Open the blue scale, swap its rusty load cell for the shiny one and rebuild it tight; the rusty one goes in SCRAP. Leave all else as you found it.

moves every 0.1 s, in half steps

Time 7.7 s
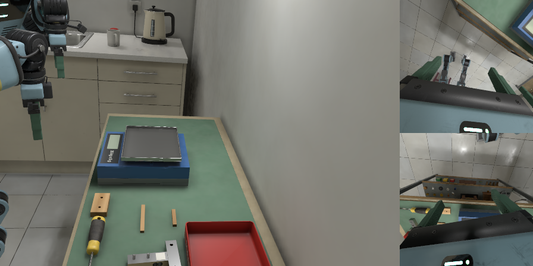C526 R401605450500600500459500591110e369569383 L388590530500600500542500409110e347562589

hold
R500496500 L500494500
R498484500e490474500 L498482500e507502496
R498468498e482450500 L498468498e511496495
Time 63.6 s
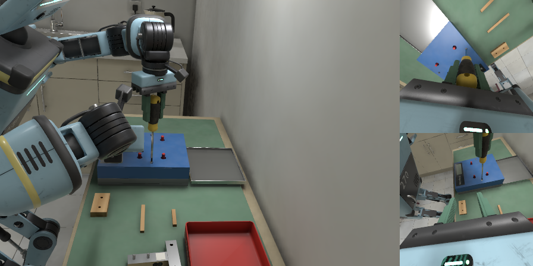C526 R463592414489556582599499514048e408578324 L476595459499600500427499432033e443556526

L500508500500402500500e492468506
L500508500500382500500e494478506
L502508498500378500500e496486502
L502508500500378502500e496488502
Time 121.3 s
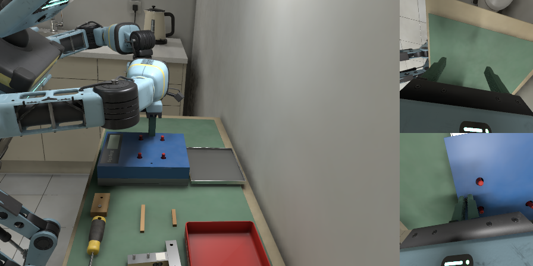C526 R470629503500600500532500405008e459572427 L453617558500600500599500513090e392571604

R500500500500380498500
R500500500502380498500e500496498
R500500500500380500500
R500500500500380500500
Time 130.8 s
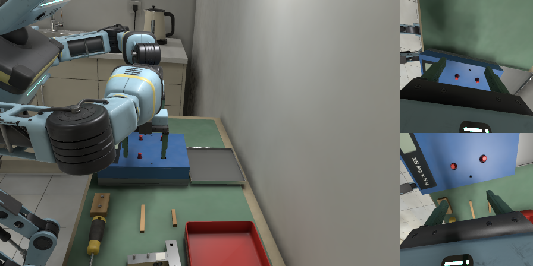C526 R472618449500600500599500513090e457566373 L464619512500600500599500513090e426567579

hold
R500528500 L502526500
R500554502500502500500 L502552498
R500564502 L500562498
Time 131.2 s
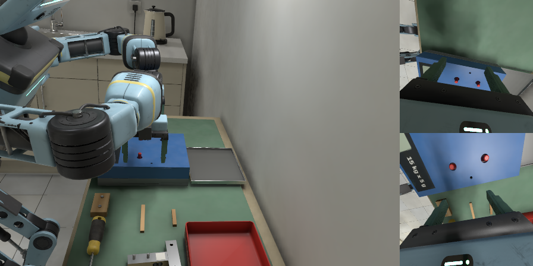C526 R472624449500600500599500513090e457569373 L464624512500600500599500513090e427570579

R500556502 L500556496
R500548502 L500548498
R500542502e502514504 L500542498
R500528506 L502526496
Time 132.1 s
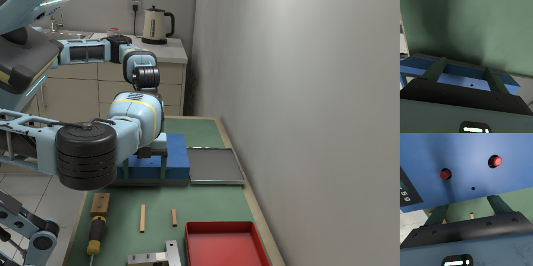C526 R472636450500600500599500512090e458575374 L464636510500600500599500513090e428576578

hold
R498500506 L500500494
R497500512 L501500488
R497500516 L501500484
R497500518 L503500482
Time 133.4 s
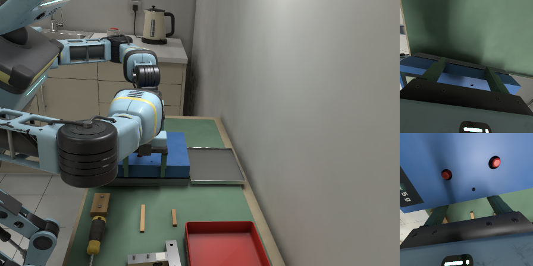C526 R472635451500600499599500513090e458574375 L464635510500600502599500513090e428575577

hold
hold
R497492516 L501490486
R497482516 L501482484
R497466514 L501466484
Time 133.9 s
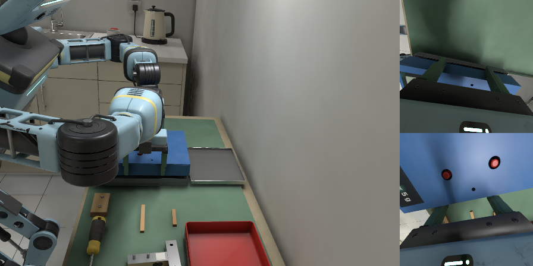C526 R472633451500600499599500512090e458574375 L464633510499600502599500513090e428575577

R497448514 L499450484
R497438514 L499438484
R495436514 L499436484
R497448514 L501448484
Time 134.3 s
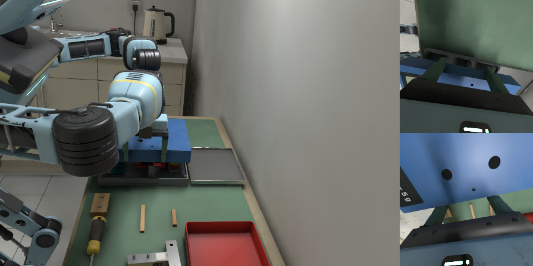C526 R472621451500600499599500513090e458568375 L464621510500600502599500513090e428570577

R497472514 L501472484
hold
hold
hold
B500502500
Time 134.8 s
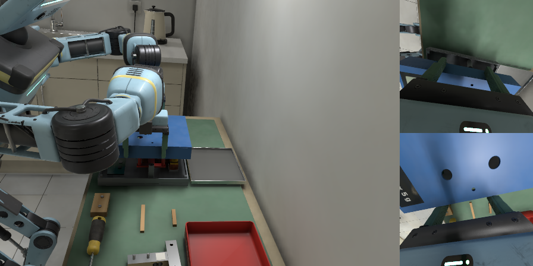C526 R472619451500600499599500513090e458567375 L464619510500600502599500513090e428568577

B500507500
B500512500
B500516500
B500520500
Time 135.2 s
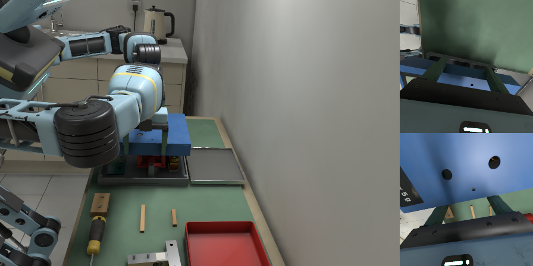C526 R472619455500600499599500513090e457567379 L464619515500600502599500513090e428568582

B500524500
B501528500
B501531500
B500533500
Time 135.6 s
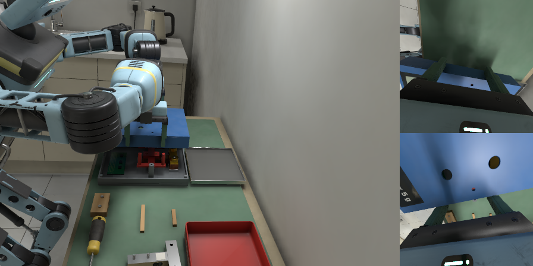C526 R470619468500600499599500513090e456567391 L462619528500600502599500513090e426568593

B500535500
B500537501
B501538501
B501538500
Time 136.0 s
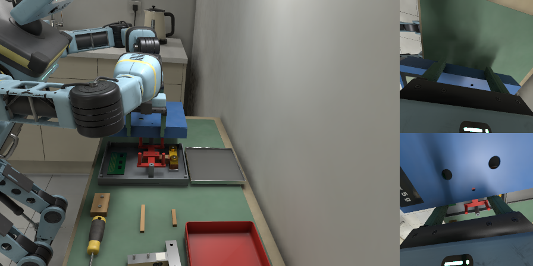C526 R468619485500600499599500513090e454567407 L460619544500600502599500513090e424568609

B501537500
B500536500
B500534500
B500533500
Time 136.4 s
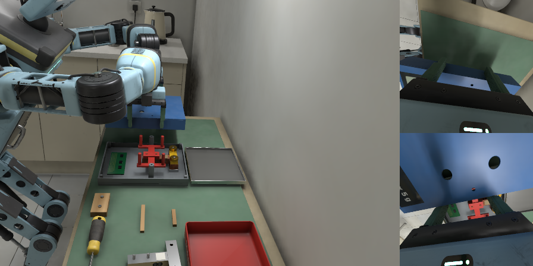C526 R466619498500600499599500513090e452567422 L458619558500600502599500513090e422568624

B500530500
B500527500
B501523500
B501519500
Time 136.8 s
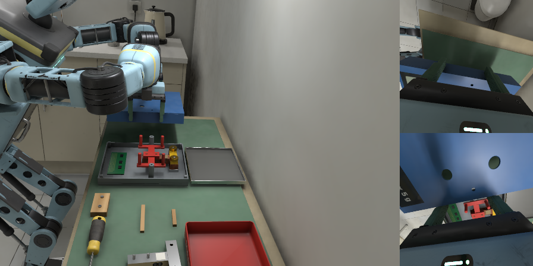C526 R465619510500600499599500513090e450567434 L457619570500600502599500513090e420568636

B500514500
B500509500
B500505500
hold
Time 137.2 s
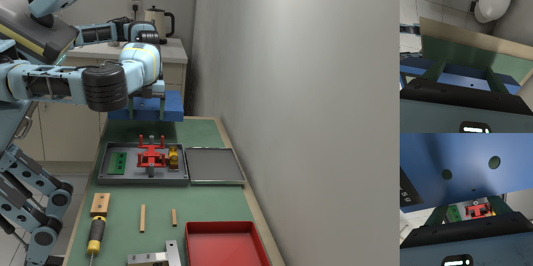C526 R464619514500600499599500513090e450567439 L456619574500600502599500513090e420568641

hold
hold
hold
hold
R497500516 L501500486
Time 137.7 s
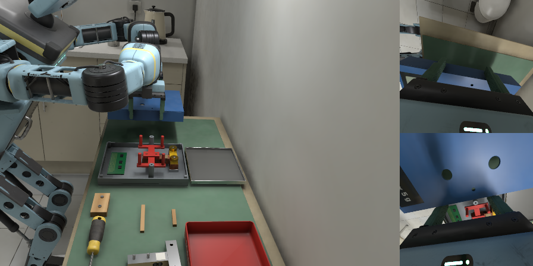C526 R464619514500600499599500513090e450567439 L456619574500600502599500513090e420568641

R497520514 L501522484
R497544514 L501544484
R497556514 L501554484
R497556516 L501554484
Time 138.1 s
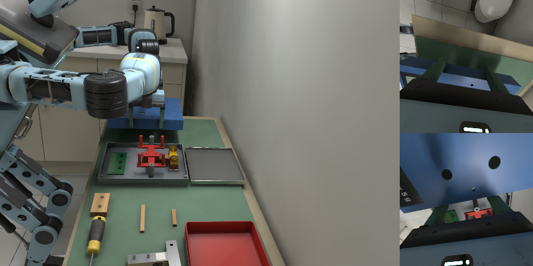C526 R464629514500600499599500513090e450571439 L456629574500600502599500513090e420572641

R497554516 L501556484
R497554516 L501554484
R497548516 L501548482
R497538514 L501538482
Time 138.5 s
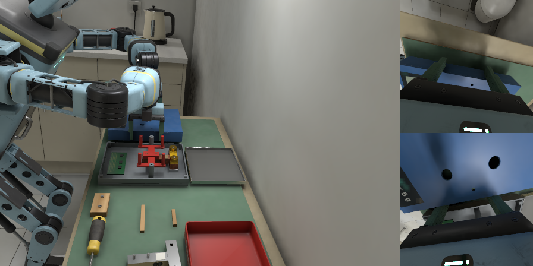C526 R464640514500600499599500513090e450578439 L456640574499600502599500513090e420579641

R497526514 L501526482
R497516516 L501516482
R497506516 L501508484
hold
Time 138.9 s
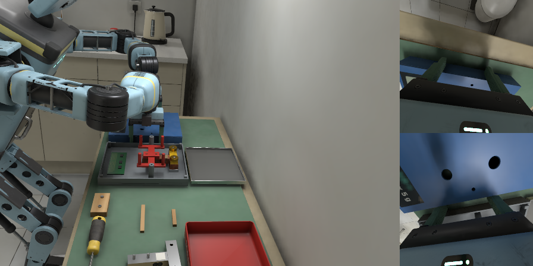C526 R464644514500600499599500513090e450580439 L456644574500600502599500513090e420581641

hold
R498496508 L498496492
R498490502 L498490498
R498460498 L498462500
R500426496 L498430502
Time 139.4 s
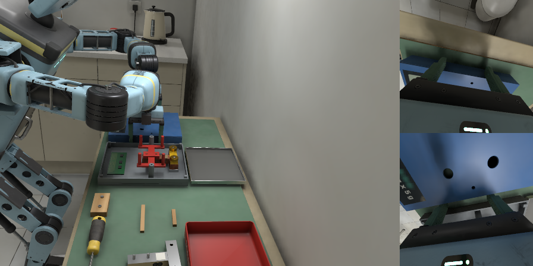C526 R464642514500600500599500513090e450579438 L456642574500600501599500513090e420580641

R500412494 L498414502
R502416492500504500492 L500418500500500500497
R511432481500522500500 L505434486
R520450465500546500481e487466475 L507452470500500502495
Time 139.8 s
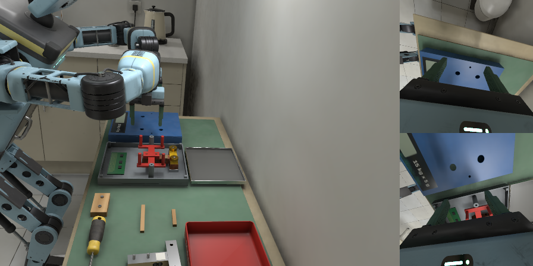C526 R465624513501600500600499510082e449571436 L456625574500600500599500513087e420572641

R528470449500572502500 L512474453e526480461
R535484440502592502484 L517490441500500500494e530484451
R539492434502600502500 L517498435
R541494432500602500484 L517502431498500500494
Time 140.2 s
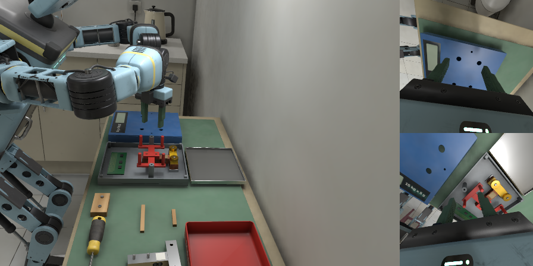C526 R472618500500600501584501446052e445567427 L460620561500600500599500513076e427569631

R541494432500602502500 L519504431
R537494436500596502500 L519504431498500498494
R524496459500560500500 L517504431
R509500486500522500500 L517504437
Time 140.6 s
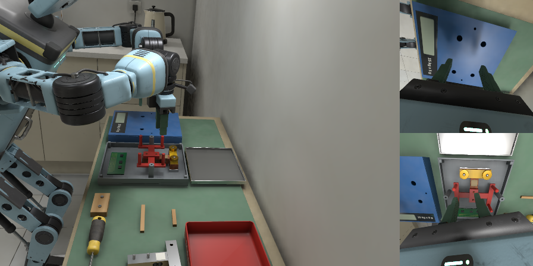C526 R480617487500600502535501406037e440568420 L464621546500600499599500513064e433569617

L512502463
hold
L500500500
hold
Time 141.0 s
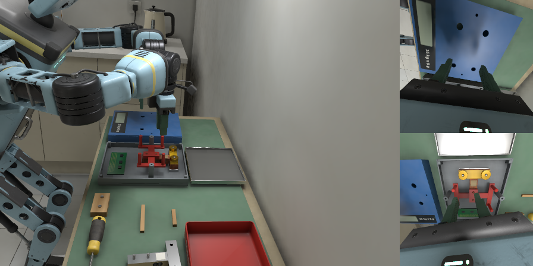C526 R480617487500600502534502406037e441568420 L465621541500600499599500513064e434569612

hold
B500497500
B500493500
B500488500
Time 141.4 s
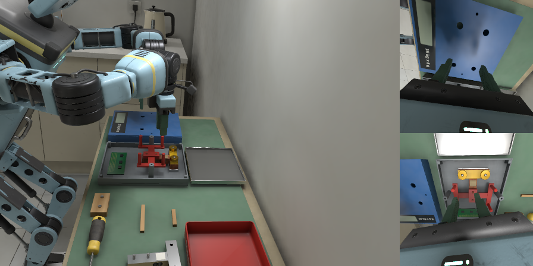C526 R480617486500600501534501406037e441568419 L465621540501600499599500513064e434569611

B500484500
B500479500
R500500498 B499475500
B499472500
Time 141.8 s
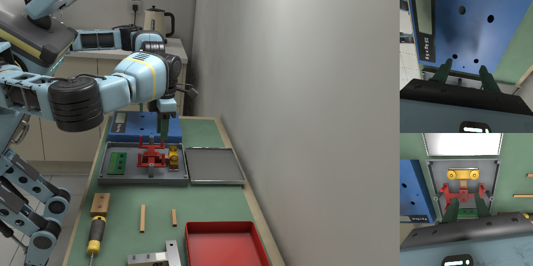C526 R481617478500600501534501406037e442568410 L466621532501600499599500513064e435569603

B499469500
B500466499
B500464499
L500500498 B499463500
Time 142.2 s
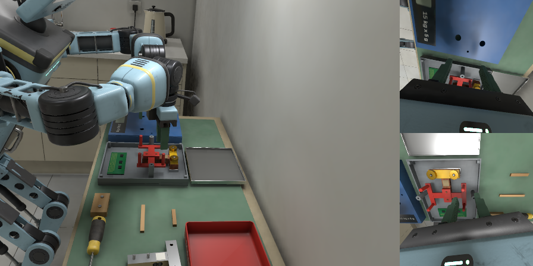C526 R483617463500600501534501406037e443568395 L468621517501600499599500513064e437569588

B499463500
B499463500
B500463500
B500464500
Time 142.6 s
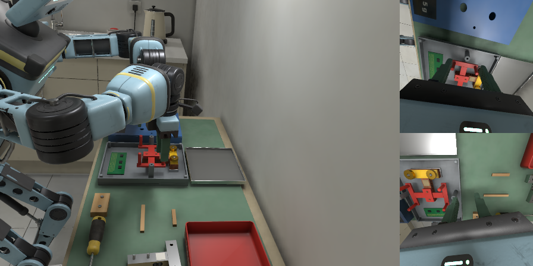C526 R485617447500600501534501406037e445568380 L470621501501600499599500513064e439569572

B499466500
B499469500
B500472499
B500475499
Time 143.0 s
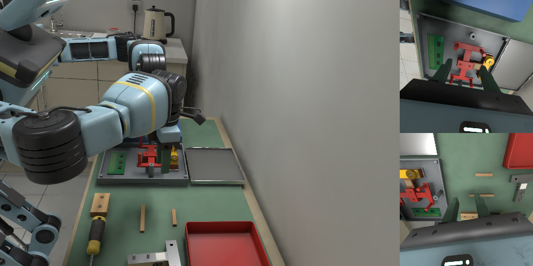C526 R486617434500600502534502406037e447568366 L471621489501600499599499513064e441569558

B500480500
B499484500
B499488500
B500493500
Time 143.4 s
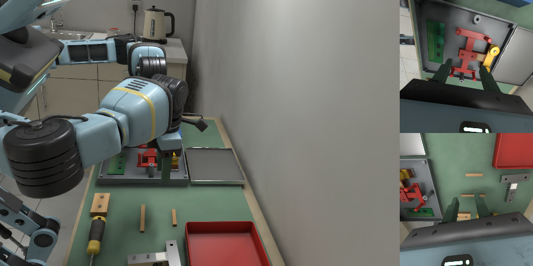C526 R487617426500600502533502406037e447568358 L472621480501600499599500513064e442569551

hold
hold
hold
hold
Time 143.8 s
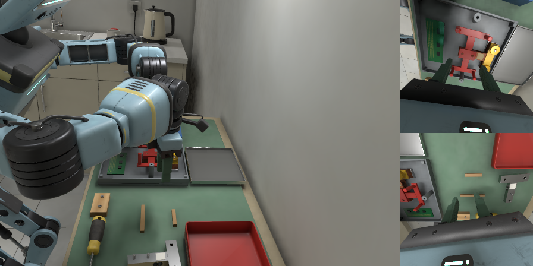C526 R487617425500600501534501406037e448568358 L473621479501600499599500513064e442569551

hold
hold
hold
L502526506
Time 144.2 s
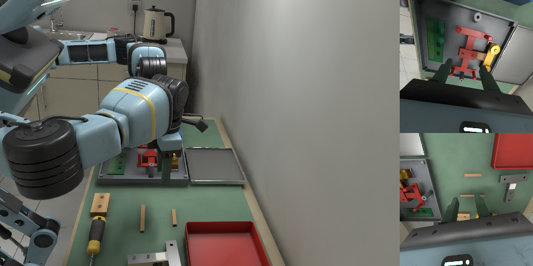C526 R487617425500600501533501406037e448568358 L473621479501600499599500513064e442569551

L502550510502500500500
L502558510
L502550506
L502542504
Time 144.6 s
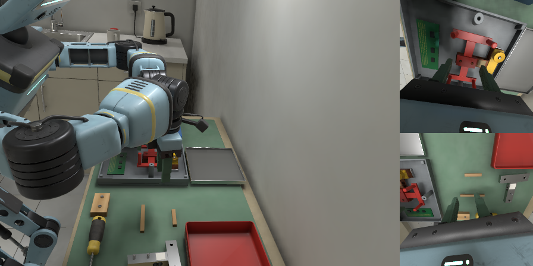C526 R487617425500600502534501406037e448568358 L473631481500600500599500512064e442575552

L502534500
L500520500
hold
hold
